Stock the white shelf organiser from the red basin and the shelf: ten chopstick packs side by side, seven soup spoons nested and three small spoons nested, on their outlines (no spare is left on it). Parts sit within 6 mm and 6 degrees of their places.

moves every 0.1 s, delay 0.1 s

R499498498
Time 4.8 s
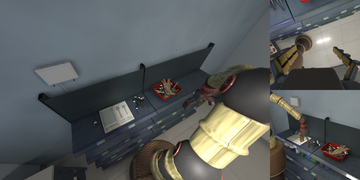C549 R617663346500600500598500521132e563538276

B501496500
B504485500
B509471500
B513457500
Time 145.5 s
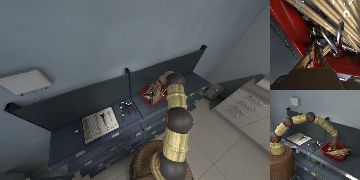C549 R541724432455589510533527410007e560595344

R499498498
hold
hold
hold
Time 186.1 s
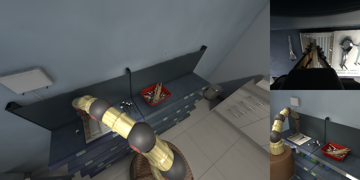C549 R381726347493600495588509547012e464599304

R503503500496500510500
R502508499497500506500
R502513499
R502512499
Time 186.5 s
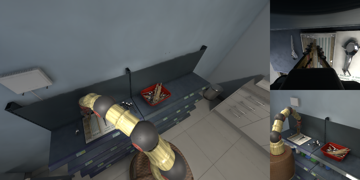C549 R381729347482598489586521546012e466600306

R501508499500500500510
R502502499501500500509
hold
hold
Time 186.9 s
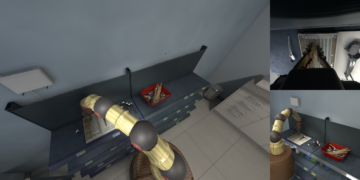C549 R382733347482598490586521546012e466601306

hold
hold
R500498499
R499498499
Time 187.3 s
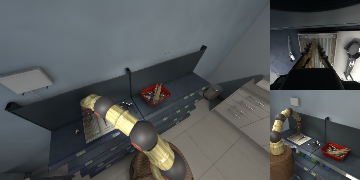C549 R382733347482598490586521546021e465602306

R499496498
R500490498
R501482498
R501479499
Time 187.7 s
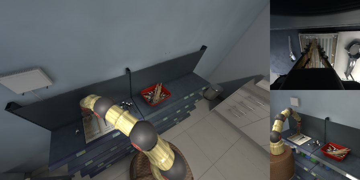C549 R381730346482598490586521546021e466600306

R502482499
R502489499
hold
hold
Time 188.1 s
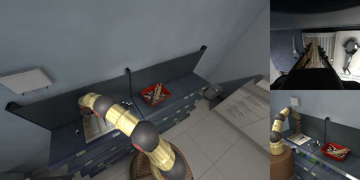C549 R381725347482598490586521546021e467597305

hold
hold
hold
hold
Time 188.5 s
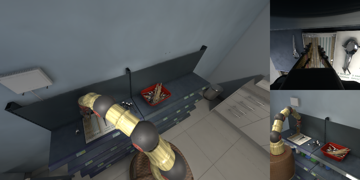C549 R381725347482598490586521546021e467597305

R504488500
R509479502500500500540
R523474509500500500540
R540479516500500499540
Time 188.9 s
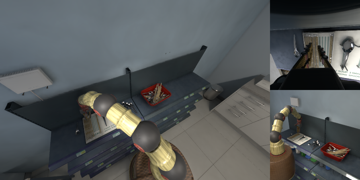C549 R385719348482598490586521546021e471591305

R555484524501500498540
R563488527501500498540
R566491528501500498540
R565491528501500497540
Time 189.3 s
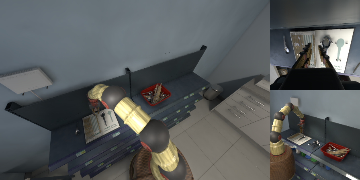C549 R409714359483598491587519546035e483581309

R565491528501500497540
R565491528501500497540
R567492527501500497540
R567491528501500497540
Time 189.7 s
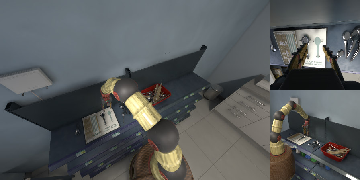C549 R435711371486599492587515546070e496575313

R566491529501500497540
R566491528501500497500
R566491528501500497500
R566491528502500497500
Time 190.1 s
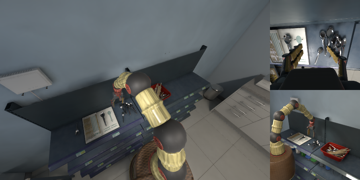C549 R462708383489599494588513547106e509571317

R566491529502500497500
R567491528501500497500
R567491529501500497500
R567491529502500497500
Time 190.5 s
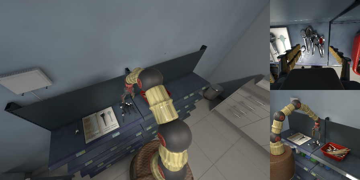C549 R489705395492600495588509547110e522569321

R566492529502500497500
R566492529502500497500
R567493529501500497500
R567495529501501497500
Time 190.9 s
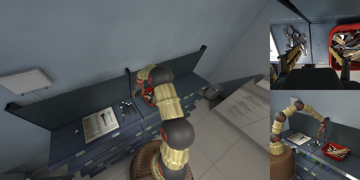C549 R516702407495600497588506547110e533570326

R567498529501501497500
R566500529502500497500
R567500529
R567501528
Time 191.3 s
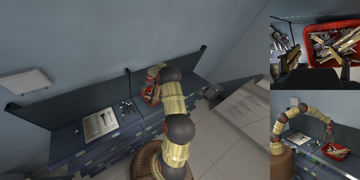C549 R543702420497600498588503547110e545575332

R566501528501500498500
R563502527
R556500525
R548500520
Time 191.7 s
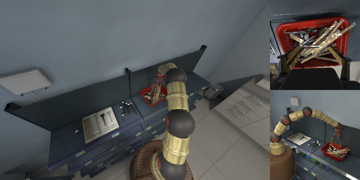C549 R568703431498600498588503547110e557584339

R535500514502500498500
R522499509
R509498503
R502497501
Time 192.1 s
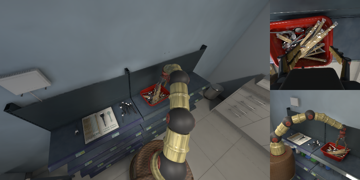C549 R579704436499600499588501547110e562588342

hold
hold
hold
hold
R499498498
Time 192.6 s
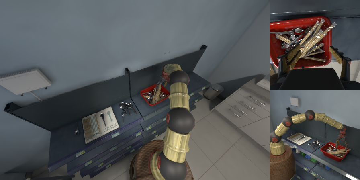C549 R579704436500600500588500547110e562589342

R497498497
Re498512504
hold
hold
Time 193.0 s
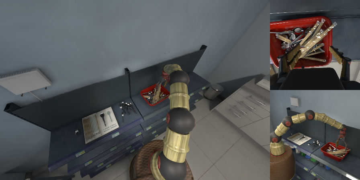C549 R579704436500600500588500547110e562589342

R499498499
R498498498500499500460
R495499495499494498460
R491499492498487497460
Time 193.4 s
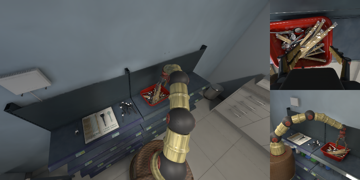C549 R578704435501600499587500550110e561589342

R485499490497480495500
R482499487496476493500
R480500485495472492500
R480500486494471492500
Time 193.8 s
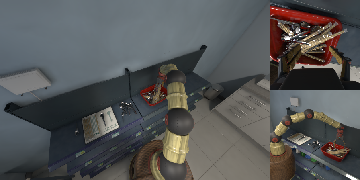C549 R572705431510599496565497576110e555586340

R480500486494470492500
R480500486495470492500
R480500485495470493460
R480500484495471493460
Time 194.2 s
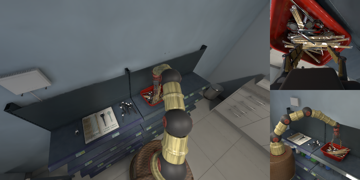C549 R564706425524597496525498597088e547583338

R480500486495471492460
R479500486495470492460
R479500486494470492460
R481500487495470492464
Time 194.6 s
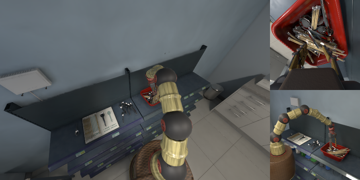C549 R556706420535594502482505598052e539579334

R485502488495472493500
R488504490495475494500
R492507493497481495500
R496510495498488497500
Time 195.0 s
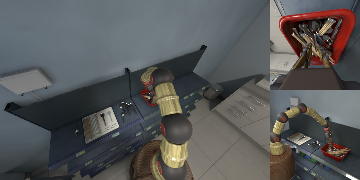C549 R550708417542590510449514585025e533577331

R501512497499494499500
R505512498
R505507499
hold
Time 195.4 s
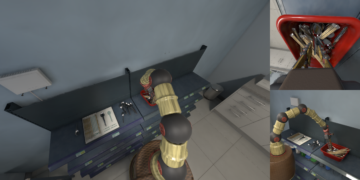C549 R551713416543590511445516582025e533579332

hold
hold
hold
hold
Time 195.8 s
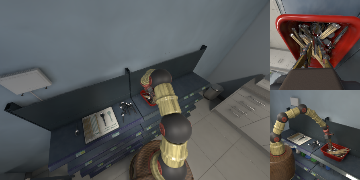C549 R551713416542590511445516582025e533579332

hold
hold
R502498499
hold
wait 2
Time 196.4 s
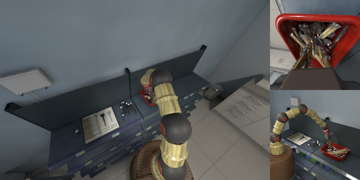C549 R551713416542590511445516582025e533579332

R506506500
R510513500
R512517501
R511515502
R509513500
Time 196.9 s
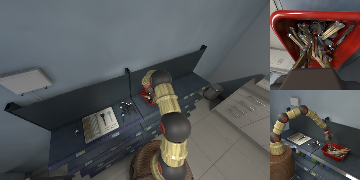C549 R555719417542590511445516582025e535583335

R506509499
R502503499501500500500
hold
hold
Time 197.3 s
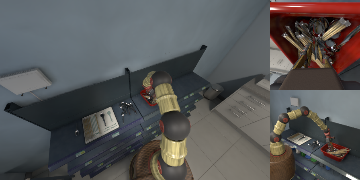C549 R557723417542590512445515582025e536585336

R501499499500500500484
hold
hold
hold
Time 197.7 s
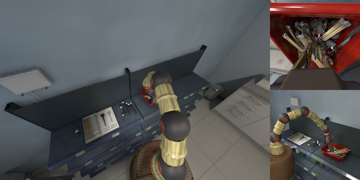C549 R557723417543590512445516582025e536585336

hold
hold
hold
hold
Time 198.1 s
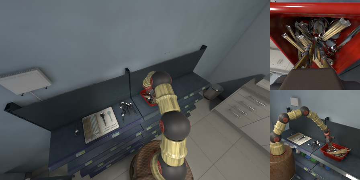C549 R557723417542590512445516582014e536585336

hold
hold
hold
hold
R500494497504500495500
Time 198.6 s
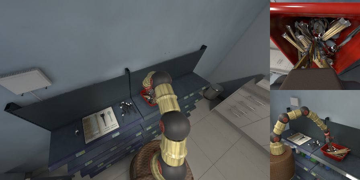C549 R557723417543590512445516582014e536585336

R500489497507500492500
R508483501505500493500
R519481506502500497500
R526480510
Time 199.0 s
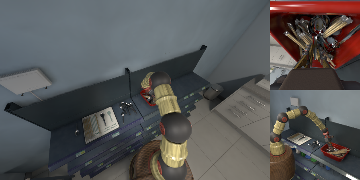C549 R560717419550585517446515583014e536583334

R527481510500500501500
R519477507499500503500
R509475502497500507500
R501477498494499515500
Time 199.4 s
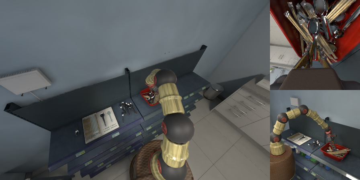C549 R567709421545588516445513583014e540578331

R497482497490498524500
R494485498488498530500
R492487499489499531500
R491490499494508524500
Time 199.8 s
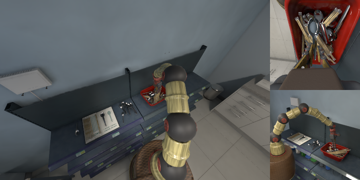C549 R565703421510599502440504580014e552574333

R491492498497519514500
R490494497499528506500
R490494497500532502500
R491495497500533500500
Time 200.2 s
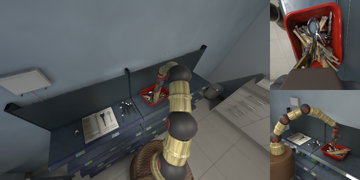C549 R561700420497600500472500596014e554573332

R492496497500533500500
R492497498500533500500
R492496498500533501500
R492496498500533501500
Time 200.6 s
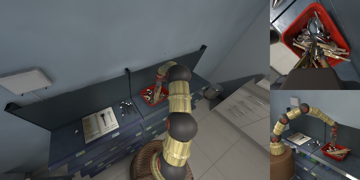C549 R558700420497600501520500598014e553572332

R491496497500533500500
R490497497500533500500
R489497498500533500500
R489497498500531500500
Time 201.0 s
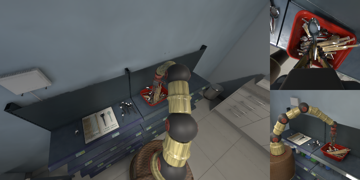C549 R555699420497600502563500577014e551571331

R491497498500528500500
R493498498500522500500
R495498498500515501500
R498498498500508501500
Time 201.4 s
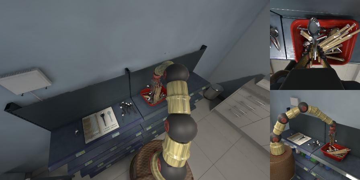C549 R552699420498600503585500553014e549570330

hold
R500498498
hold
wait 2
R499498499
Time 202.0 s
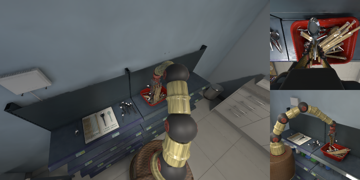C549 R551699419498600503586501551014e549570330

R498498498
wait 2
R500498499
hold
R496499496
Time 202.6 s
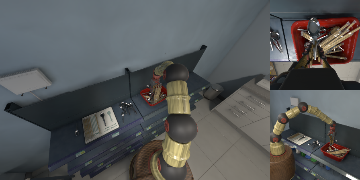C549 R551699419498600503586501551014e549570330

R487500491
R474501485500500499500
R463502478
R453504472
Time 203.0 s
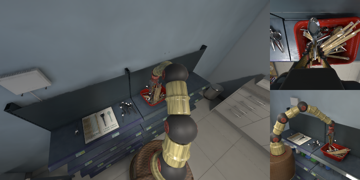C549 R544700415498600503586500551014e543567327

R445505468
R441506466
R440505466
R441506466
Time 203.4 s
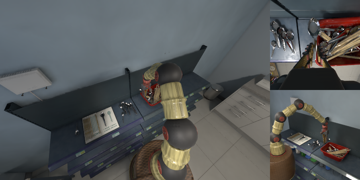C549 R521702403500600503586499551014e533564321

R441506466
R441506466
R441506465
R441506465
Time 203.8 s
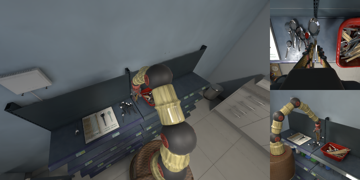C549 R496706389500600503586499551014e521562315

R442505466
R442505467
R441506466
R441506466
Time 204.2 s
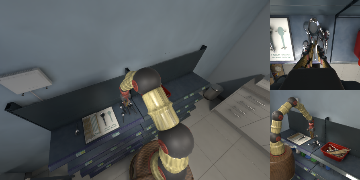C549 R472709375500600503586499551014e508563310

R441506466
R442506466
R442506466
R446505469
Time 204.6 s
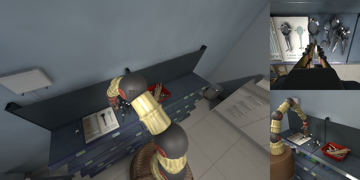C549 R447712361500600503586499551014e495567304

R453506472
R463508479
R476512486
R487514492
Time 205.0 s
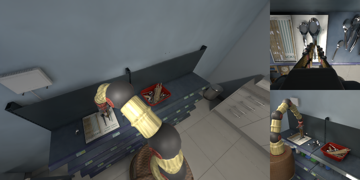C549 R429716350500600503586499551014e486572301

R495516496
R499512498
hold
R501499499
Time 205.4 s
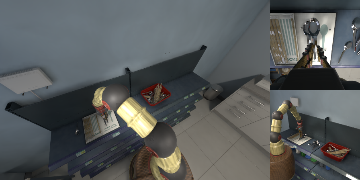C549 R427722349499600502586500551014e484575302

hold
hold
hold
hold
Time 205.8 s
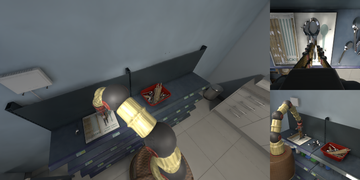C549 R426722349499600503586500551014e483575302

hold
R503498500
hold
hold
hold
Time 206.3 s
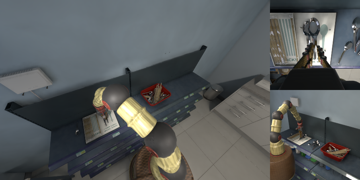C549 R427722349499600503586500551014e484575302

R500498498501500497500
R497498497502501494500
R494499495503501491500
R492500494503500489500
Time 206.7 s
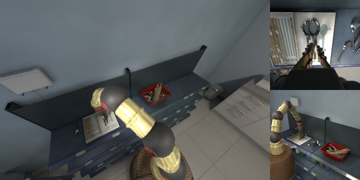C549 R425722348506600505586492550014e480577301

R491500493504500487500
R491500493505501486500
R492499494505501487500
R494501495504500489500
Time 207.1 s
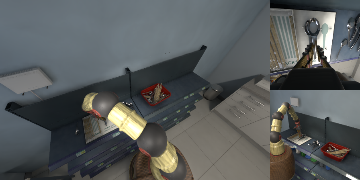C549 R422723346526596510583472548014e471584298

R497507497502500493500
R500512498
R501512498
R501508499
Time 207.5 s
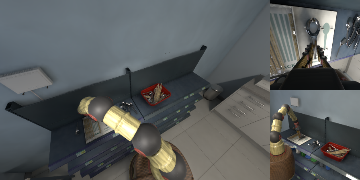C549 R420727345532594512581466548014e466590298

R502504499
R502500500500500500510
hold
hold
